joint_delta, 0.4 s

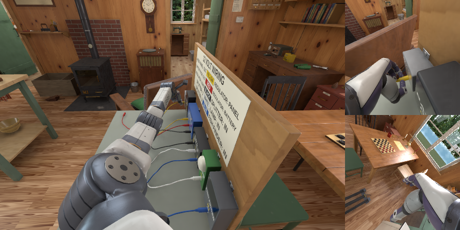R joints 11 117 22 87 115 -85 7, 427 -487 498, 0 0 -100, 100 0 0, 96, tips 15 -12 123, 21 106 124, 4 106 125, -13 107 122, -28 104 102. L joints 49 51 8 34 34 -53 26, 606 766 75, 41 -21 -89, -44 -90 1, 1, tips 16 -35 105, 19 -57 108, 6 -45 62, -10 -44 56, -22 -42 50. Torso joints 651. Base. Head 58 35. Camera 95 76 580, 44 69 -57, 85 -53 0

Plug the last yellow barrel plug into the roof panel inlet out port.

R495500500496501502497500 L507496495496498502500499t505481488i504519487m500500500r499500499l501501501 B500500500
